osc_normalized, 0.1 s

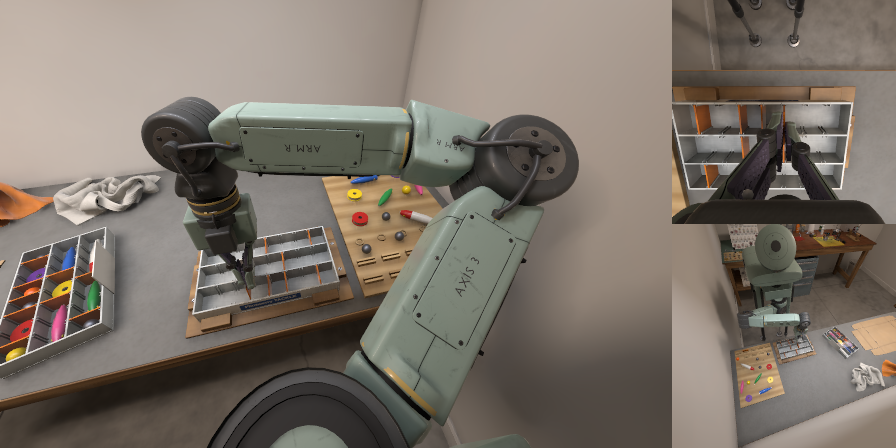R 510 75 880, -12 0 -99, 0 100 0, 2. Base. Head -14 46. Camera 234 -19 1261, 67 -17 -72, -24 -97 0

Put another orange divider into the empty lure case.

[-0.011, -0.001, -0.018, -0.002, -0.050, 0.000, 1.00, 0.000, 0.000, 0.000, 0.000, 0.000]
